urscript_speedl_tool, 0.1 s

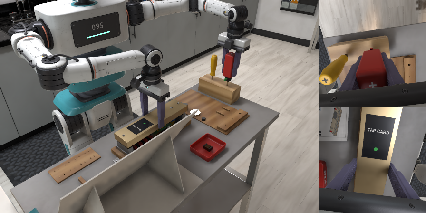R -38 610 826, -1 100 0, -70 0 71, 74. L 302 557 1107, -1 100 2, 70 2 -71, 42. Base. Camera 696, -1 55 83, 100 2 0

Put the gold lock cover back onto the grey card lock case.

speedl(in_tool([-0.005, 0.002, 0.031, 0.00, 0.00, 0.00]), a=5) # right
rq_move(128) # right
speedl(in_tool([0.000, 0.000, 0.000, 0.00, 0.00, 0.00]), a=5) # left
rq_move(192) # left
set_base([0.000, 0.000, 0.00])
